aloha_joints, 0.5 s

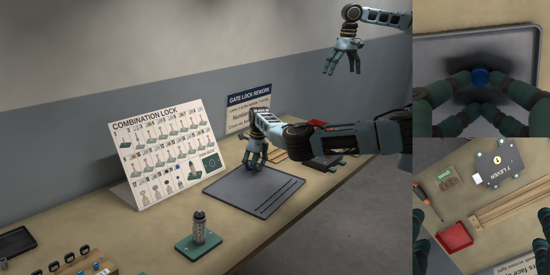R joints 146 33 -125 83 134 -98 -26, 471 -200 379, 0 0 -100, 44 90 0, 112, tips 19 -66 131, 19 66 131, -19 66 131, -19 -66 131. L joints 69 23 -73 59 -111 87 -54, 588 168 18, 0 0 -100, 3 -100 0, 15, tips 18 14 131, 19 -17 130, -19 -6 127, -19 6 128. Torso joints 661. Base. Camera -143 1153 660, 66 -64 -39, -69 -72 2
[1.207, 0.398, -1.272, 1.036, -1.935, 1.522, -0.948, 0.13, 0.018, 0.014, 0.131, 0.019, -0.017, 0.130, -0.019, -0.006, 0.127, -0.019, 0.006, 0.128, 2.547, 0.574, -2.189, 1.441, 2.331, -1.704, -0.450, 1.00, 0.019, -0.066, 0.131, 0.019, 0.066, 0.131, -0.019, 0.066, 0.131, -0.019, -0.066, 0.131, 0.661, 0.000, 0.000, 0.000]

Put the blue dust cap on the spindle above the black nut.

[1.229, 0.661, -1.211, 1.329, -1.870, 1.646, -0.815, 0.00, 0.018, 0.004, 0.127, 0.019, -0.003, 0.125, -0.019, -0.002, 0.125, -0.019, 0.002, 0.125, 2.549, 0.575, -2.189, 1.443, 2.331, -1.704, -0.448, 1.00, 0.019, -0.066, 0.131, 0.019, 0.066, 0.131, -0.019, 0.066, 0.131, -0.019, -0.066, 0.131, 0.661, 0.000, 0.000, 0.000]
